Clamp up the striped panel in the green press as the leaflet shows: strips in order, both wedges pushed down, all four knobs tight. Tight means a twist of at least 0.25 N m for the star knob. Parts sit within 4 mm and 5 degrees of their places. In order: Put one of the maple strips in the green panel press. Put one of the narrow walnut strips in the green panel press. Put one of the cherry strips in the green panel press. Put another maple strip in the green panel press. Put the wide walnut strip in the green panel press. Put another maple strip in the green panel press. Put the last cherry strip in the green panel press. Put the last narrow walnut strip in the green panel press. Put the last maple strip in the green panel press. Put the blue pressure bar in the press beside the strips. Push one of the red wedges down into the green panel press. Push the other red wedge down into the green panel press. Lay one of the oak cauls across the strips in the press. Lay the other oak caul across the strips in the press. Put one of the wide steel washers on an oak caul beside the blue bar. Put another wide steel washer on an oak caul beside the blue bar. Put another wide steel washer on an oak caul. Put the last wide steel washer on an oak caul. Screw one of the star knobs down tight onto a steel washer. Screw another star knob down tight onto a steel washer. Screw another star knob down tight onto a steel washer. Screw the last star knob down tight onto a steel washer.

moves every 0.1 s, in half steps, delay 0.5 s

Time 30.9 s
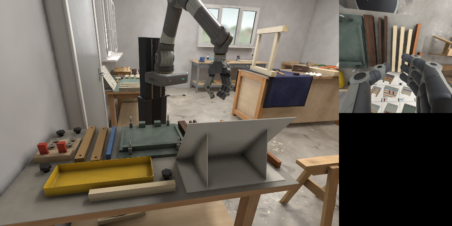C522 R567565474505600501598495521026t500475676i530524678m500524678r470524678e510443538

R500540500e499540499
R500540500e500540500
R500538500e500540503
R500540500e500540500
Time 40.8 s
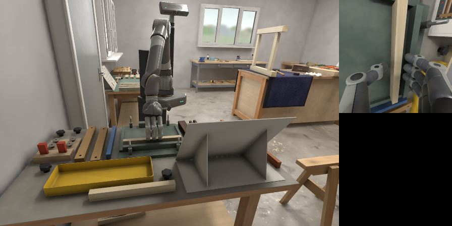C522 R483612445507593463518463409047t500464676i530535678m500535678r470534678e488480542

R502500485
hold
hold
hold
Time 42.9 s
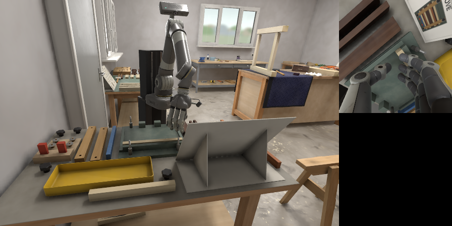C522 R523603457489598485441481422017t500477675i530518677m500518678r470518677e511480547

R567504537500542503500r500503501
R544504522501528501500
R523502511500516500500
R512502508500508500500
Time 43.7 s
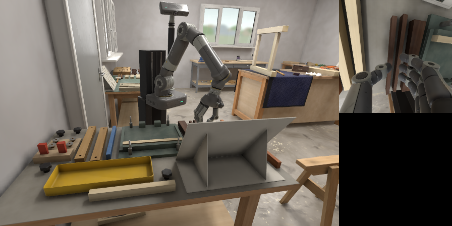C522 R555605474476597495405475479017t500478676i530519678m500519678r470519678e528485549

R500500500500502500500
hold
hold
R497522500
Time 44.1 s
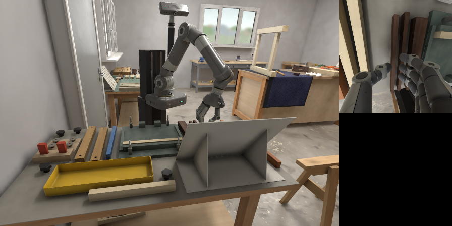C522 R556605475476597495405475481017t500478676i530519678m500519678r470519678e529485549

R497542500
R499546499
R500540500
R501528501
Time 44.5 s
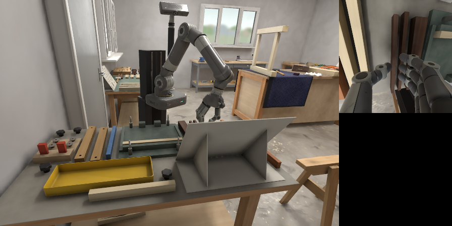C522 R556605475476597495405475482017t500478676i530519678m500519678r470519678e529485549

R501516501
R501512501
R501512501
R503510500501500499500
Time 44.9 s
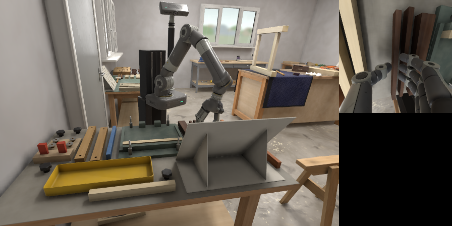C522 R556614475476597496405475482017t500478676i530519678m500519678r470519678e533488546

hold
hold
hold
Rt500504500i500497500m500496500r500496500
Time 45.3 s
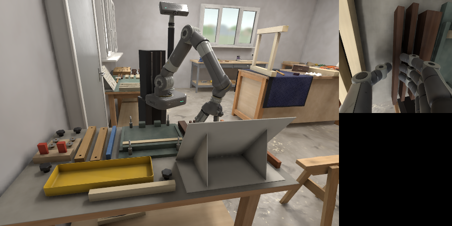C522 R556617475476597495405475482018t500478676i530519678m500520678r470520678e534489545

Ri500496500r500495500
Rt500505500i500496500m500496500r500495500
Rt500501500i500496500m500496500r500496500
Rt500505498i500498499m500498499r500497499
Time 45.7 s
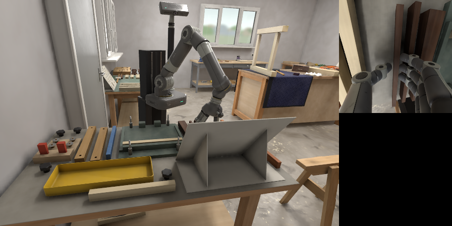C522 R556618475476597496405476482018t500478676i530519678m500519678r470520678e534489544

Rt500514493i500494497m500494497r500493496
Rt500523489i500490496m500489496r500488495
Rt500524488i500488495m500488495
Rr500487495
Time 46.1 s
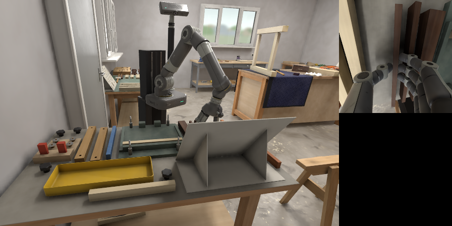C522 R556618475476597496405476482012t500481676i530516678m500516678r470516679e534489544

Ri500487495m500487495
hold
R500494500
R500470500
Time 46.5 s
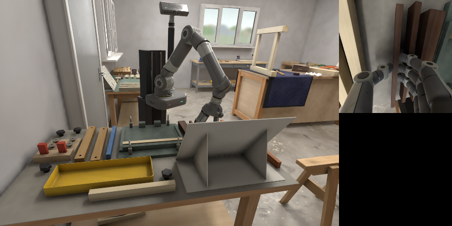C522 R556618475476597496405476482008t500484675i530515677m500515678r470515678e534489544

R499440501
R497410500
R490396495500494500500
R461408486500476497500
R428432476502456496500
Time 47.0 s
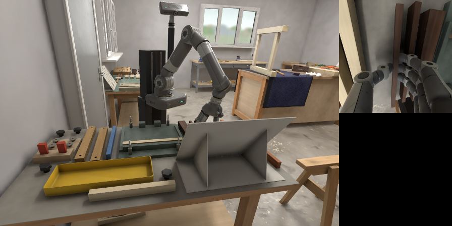C522 R556615475476597496405476481008t500484674i530515677m500515677r470515678e533488545

R405464469503442495500
R399490464506436495500
R401500464506436495500
R406498466504440496500
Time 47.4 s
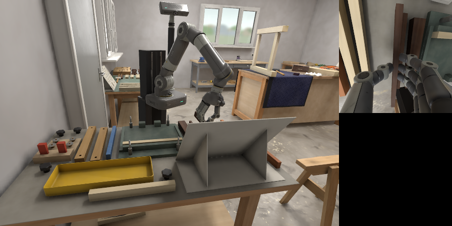C522 R553595474478597493406477473008t500484674i530515677m500515677r470515678e522481553

R408498469503442497500
R412498471504444496500
R415500471506446498500
R414500469504446499500
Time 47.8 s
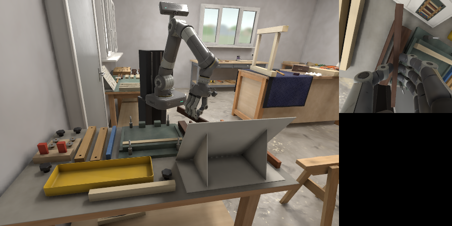C522 R534590467486598489424482437008t500484674i530515677m500515677r470515678e509477556

R415500471504446499500
R414506469506444500500
R413524468506444500500
R424540471506450500500
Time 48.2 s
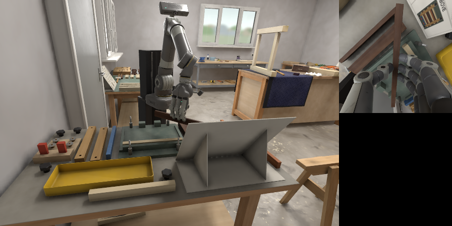C522 R514590460495599488458487410008t500484674i530515677m500515677r470515678e503477554

R454548485503470500500
R483546496500488503500
R497530500499496501500
R500516500
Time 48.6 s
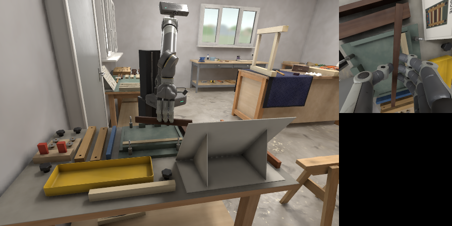C522 R495592453500600491500491400008t500484674i530515677m500515677r470515678e500479545

R497506500
hold
hold
Rt500522490r500486494
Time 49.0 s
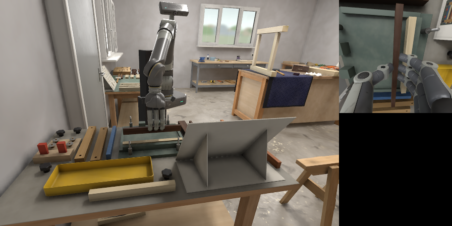C522 R486602450501600494520494402008t500484674i530515677m500515677r470515678e499482538

R500500500500498500500
R500514500498498504500
R500532500497500508500
R500536500498500507500
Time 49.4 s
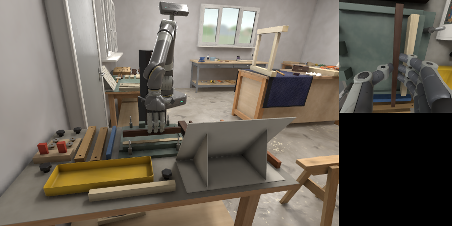C522 R486603450502600493519493402008t500484674i530515677m500515677r470515678e499482537

R499528501500500506500
R501516501
R507510502
R504510502500500497500
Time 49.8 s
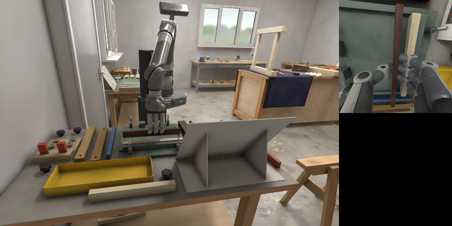C522 R486607450499600492520493402008t500484675i530515677m500515677r470515678e500483536

R500514500502500490500
R497512500
hold
R501500501499500499500
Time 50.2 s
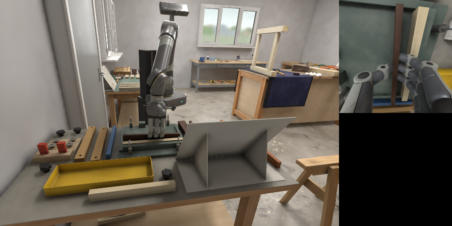C522 R486611450496600492521493402008t500484675i530515677m500515677r470515678e501484534

R500500500
Rt500519491i500488495m500488495r500488495
Rt500509497i500494498m500494498r500494498
R500500503t500499500i500501500m500501500r500501500
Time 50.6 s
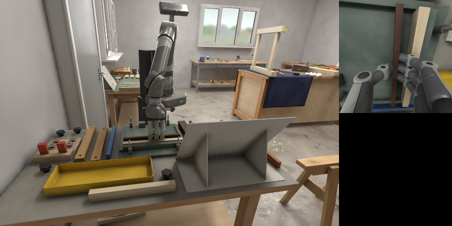C522 R486614450501600493520493402008t500484675i530515677m500515677r470515678e500485532

R497500505493500498500t500498500i500502500m500502500r500502500
R494500508483500496500t500497500i500503500m500503500r500503500
R491500508478500496500t500497500i500503500m500503500r500503500
R491500508475500496500t500490500i500509500m500510500r500510500
R491500508473500494500t500485500i500514500m500515500r500515500
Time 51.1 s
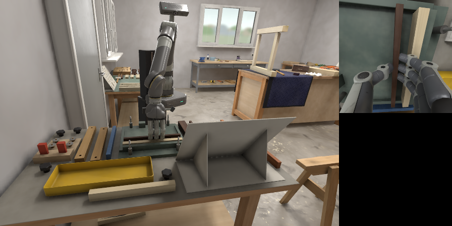C522 R486614450501600492520492402009t500483675i530516678m500515678r470515678e499485533

R491498508472500493500t500487501i500512500
R493498507475500493500
R493500507478500496500
R493500504479500497500t500498500
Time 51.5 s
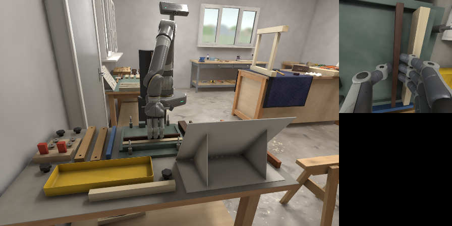C522 R485614451504598480520479404016t500480675i530519678m500519678r470519678e496481540

R494498500482500495500i500501500
R496498493486500496500t500499500
R500500476
R508500464
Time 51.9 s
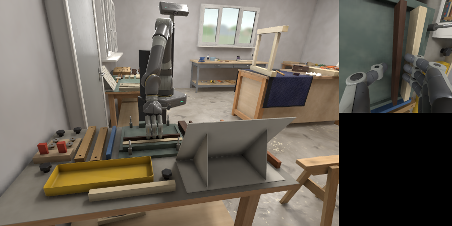C522 R483613452508592461518460410043t500466676i530532678m500533678r470533678e490478547

R511500455t500499500
R508500458
R506500465
R506500476
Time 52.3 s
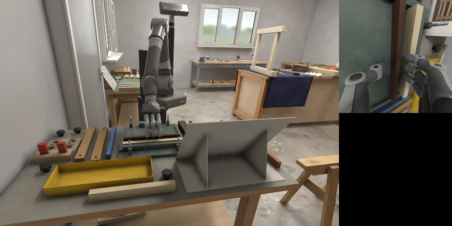C522 R482613450510586450517449416045t500465676i530533678m500533678r470533678e484479548

R502500487
R502500496
Rt500499501
hold
